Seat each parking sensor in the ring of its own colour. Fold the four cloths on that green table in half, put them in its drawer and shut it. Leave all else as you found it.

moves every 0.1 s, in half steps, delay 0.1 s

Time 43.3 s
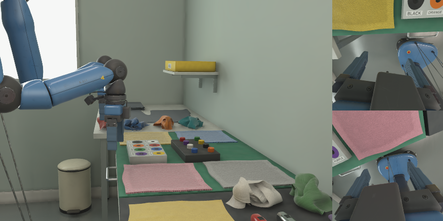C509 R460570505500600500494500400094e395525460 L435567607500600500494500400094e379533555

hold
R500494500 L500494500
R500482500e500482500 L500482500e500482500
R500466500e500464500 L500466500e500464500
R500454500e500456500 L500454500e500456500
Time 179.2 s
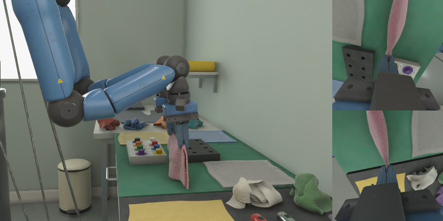C509 R513567487511599502598489518005e436533458 L505566530511599502402511482005e425531550

R489494498504500485500 L489494498502500486500
R480508497502500489500 L480510497502500489500
R478516497500500490500 L478516497503500490500
R478518497502500489500 L476518495503500490500
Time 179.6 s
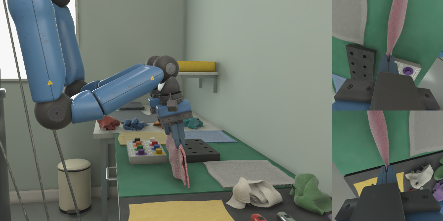C509 R510567487521598504596479518005e430535455 L502566530521598504404521483005e419533551

R476520495502500489500 L476520495502500489500
R475520496503500488500 L476520495500500487500
R475518496502500486500 L474518495502500486500
R474520495502500486500 L474520495502500486500
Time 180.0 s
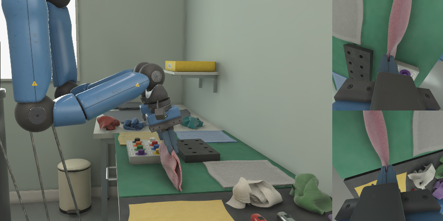C509 R505571486529596506594470517005e419535451 L497571529529596505406529483005e409535553

R474522495504500485500 L475520496502500483500
R475522496504500485500 L475522496502500483500
R475522496502500483500 L475522496502500483500
R476522495502500483500 L476522495502500483500
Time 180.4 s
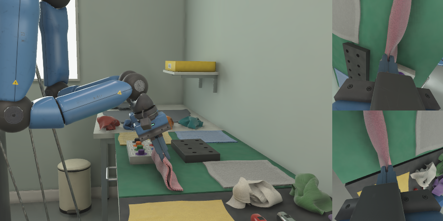C509 R499576485539592507590460516005e408534445 L492575528540591507410541484005e399535558

R476522495505500484500 L476524495502500483500
R476524495505500484500 L476524495504500485500
R476524498502500483500 L479524496504500485500
R478524497502500483500 L479524496501500484500
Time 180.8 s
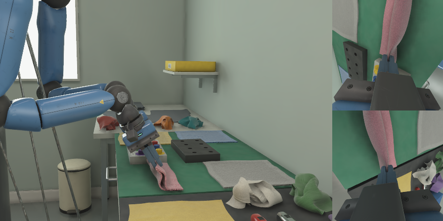C509 R494581484550586510585449515005e397532438 L486581527550586510416551485004e390534563

R479524496502500486500 L479524496501500484500
R482522496502500486500 L482522496502500486500
R483520498502500486500 L483520498502500486500
R483520498502500486500 L483522498502500486500
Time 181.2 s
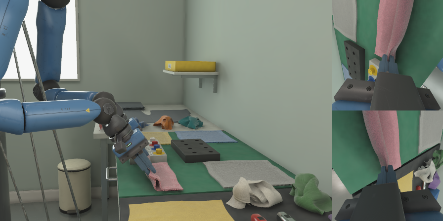C509 R490586483559580511578440514005e392529431 L482586526560580511422561485004e385533568

R488520497502500486500 L486520498503500488500
R490518497503500488500 L489518498502500489500
R488518497502500489500 L489518498502500489500
R489516498502500489500 L489516498503500490500
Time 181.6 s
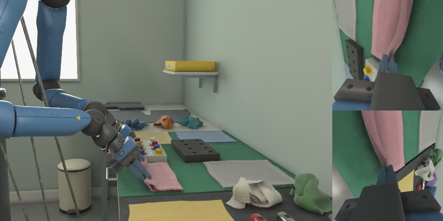C509 R487590483567574512572432513005e390526425 L479590525567573512428568486004e384532572

R494510499 L494510499502500493500
hold
hold
hold
R490500497 L489498498498500501500
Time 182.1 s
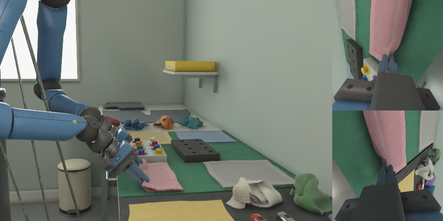C509 R486592483569571513570429512005e390526423 L478592525570571513430571487004e384532574

R480500497500500503500 L480498497500500503500
R476500495499500506500 L478500497500500503500
R479498496 L479500496498500504500
R489498498 L488500497
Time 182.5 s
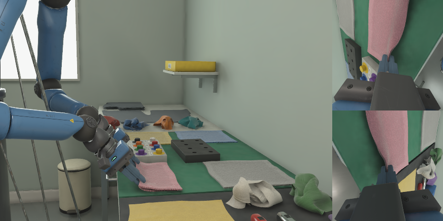C509 R482592482568572512571431513005e390525420 L475592525568572513429570487004e383532576

L497500500501500502500
R500500500
L500500500500500500500
hold
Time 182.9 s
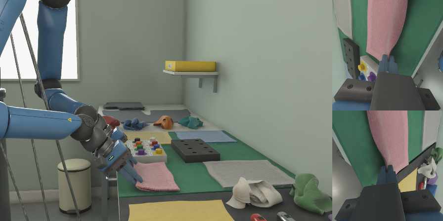C509 R481592482568573512572431513005e390524419 L473592524567573513428568487004e383532576

R500500500500500500515 L500498500500500500515
L500498500
hold
hold
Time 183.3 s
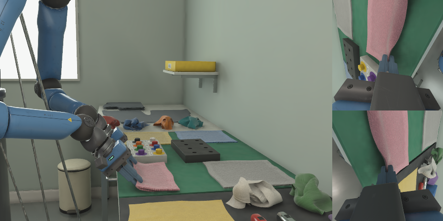C509 R481592482567573512572431513012e390524419 L473592524567573512428568487005e383532576

hold
hold
R497498500500500503500 L497498500
R490492497498500507500 L492492499499500506500
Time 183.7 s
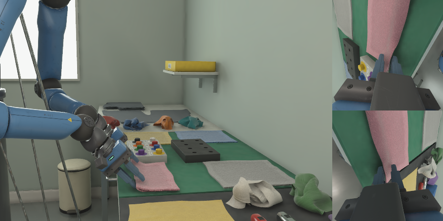C509 R481592482567573512572432513020e390524419 L473592524567573513428568487019e383532576

R483486498498500511500 L483486498498500511500
R480482497500500513500 L480482497497500512500
R482480496498500514505 L482480496496500515505
R490472497496500521500 L492474499496500521500
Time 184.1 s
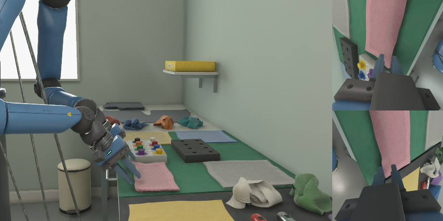C509 R477589481561578511577438514020e388523418 L470589524561578511423562486019e383531577

R500466500495500526510 L500466500495500526510
R504462502494500529500 L503462500496500528500
R507462502494500529507 L508462501496500528504
R526462505496500525500 L525464504496500525500
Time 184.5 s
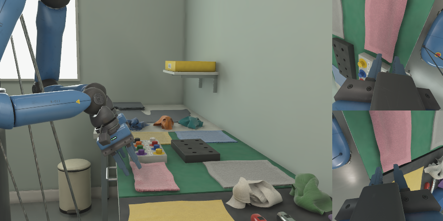C509 R477582481545589508588455516033e388526425 L469581524545589508412546484033e383532573

R544464509497500520503 L543464508496500521503
R553466508496500518500 L552466509497500520500
R554466509496500518504 L554466509499500518504
R554466509496500518500 L553466511498500517500
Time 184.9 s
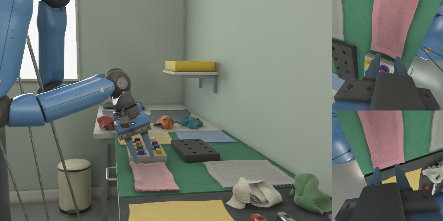C509 R486574482530595506594469517040e398532438 L479574525530595505406530483040e391535562

R549468509496500518500 L547468510498500517500
R529480506498500511500 L529480506
R508492501
L497498500500500500500
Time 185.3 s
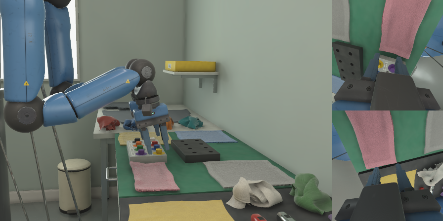C509 R495569484520598504596479518040e414535448 L487569527521598504404521483040e404535555

R497498500
L499498498
hold
hold
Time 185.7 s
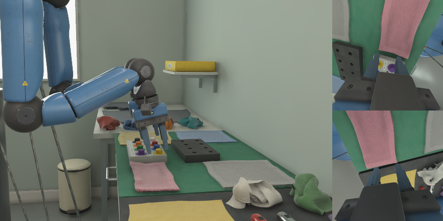C509 R494568484521598504596479517040e414535448 L486568527521598503404521483040e405535555

R501502502 L502500499
hold
hold
L500500500
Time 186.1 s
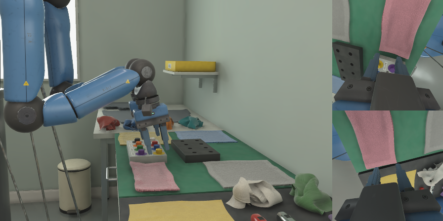C509 R495569484521598504596479517040e414535448 L487568527521598503404521483040e405535555

hold
R520492503 L520492503
R552478506500500497500 L549478509500500497500
R574468509499500496500 L572468513502498496500
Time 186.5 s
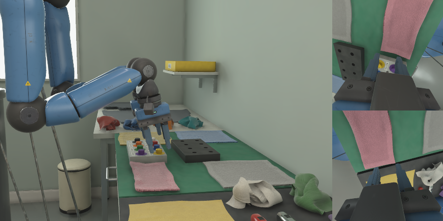C509 R497567485521598504596479518040e415535449 L490567527521598503404521483040e406535554

R580466510499500496500 L579466516502498496500
R580466510502500496500 L579466516502500496500
R577466510502500496500 L576466515501500494500
R577464510501500494500 L576464515501500494500
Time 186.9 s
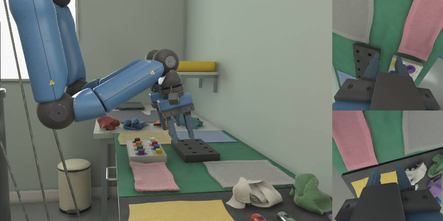C509 R515560487524597505595476517040e431534455 L507560531524597505405524483040e420533550

R577464510501500494500 L576464515501500494500
R577462513 L576464515500500497500
R577460513498500504500 L575462514500500503500
R577460513498500507500 L575458514499500508500
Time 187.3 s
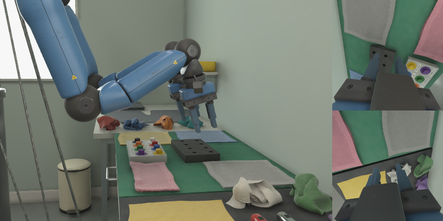C509 R532552490526596505595474518040e447530461 L524552534526596505405526483040e435528548

R574458512499500508500 L575456514499500508500
R572458513499500508500 L574456512499500508500
R572456513499500508500 L573458511499500508500
R568456511499500508500 L570458513497500510500
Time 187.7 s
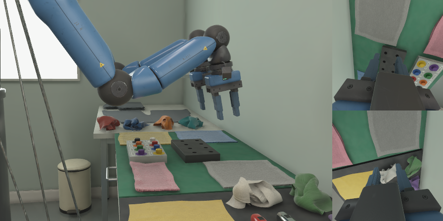C509 R549543492519598504596481518040e466521467 L541543537519598504403519482040e454517547

R560458510498500511500 L562458513497500512500
R556460511498500514500 L560460510497500512500
R556462511496500515500 L560460510497500512500
R552464509497500512500 L554464509497500512500
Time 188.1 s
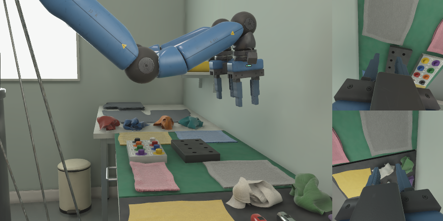C509 R562534495509600502598491518040e483506471 L555534540509600502402509482040e471500548

R545468507498500511500 L546468508498500511500
R538472507499500508500 L542472509500500510500
R526478505499500506500 L528478504499500506500
hold
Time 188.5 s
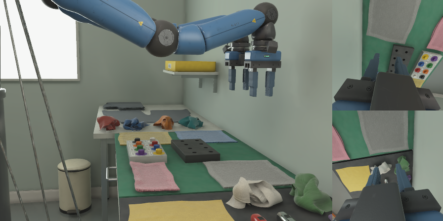C509 R572528497501600500598499518040e496488474 L565527542501600500402501482040e484478549

R500496500 L500498500500500500500
hold
hold
hold
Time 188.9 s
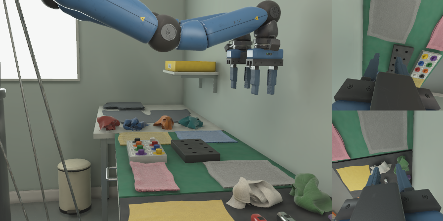C509 R572527497500600500598500518040e497485474 L565527542500600500402500482040e486473549

hold
hold
R497498500 L497500502
hold
hold
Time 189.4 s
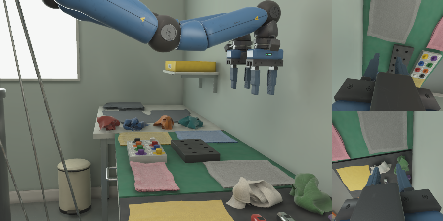C509 R572527497500600500598500518040e497485474 L565527542500600500402500482040e486474549

hold
hold
R500506500 L500504500
R499514498e500514500 L499514498e500512500
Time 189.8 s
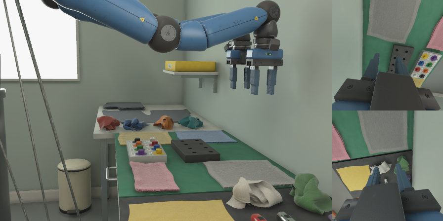C509 R572527497500600500598500518040e497485474 L565527542500600500402500482040e486474549

R499524498e500526500 L499524498e500526500
R500532500e500534500 L500534500e500536500
R501540502e500538500 L500540500e500538500
R500548500e500540500 L500548500e500540500
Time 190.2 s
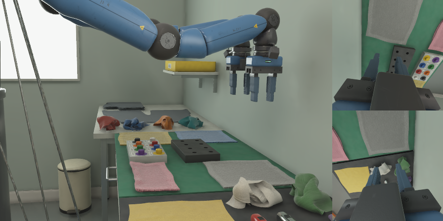C509 R572534497500600500598500518040e497490474 L565533542500600500402500482040e486479549

R500544500e500540500 L500544500e500538500
R500540500e500540500 L500540500e500540500
R500538500e500540500 L500538500e500540500
R497538500e500542500 L497538500e500542500
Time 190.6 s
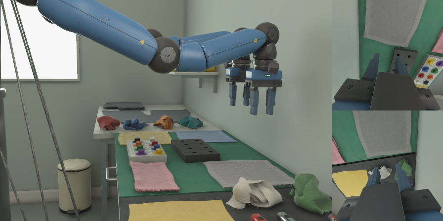C509 R572544497500600500598500518040e497499474 L565544542500600500402500482040e486488549

R499536498e500540500 L500536500e500540500
R500538500e500540500 L500540500e500540500
R500542500e500540500 L500542500e500540500
R498540501e500540500 L498540501e500540500
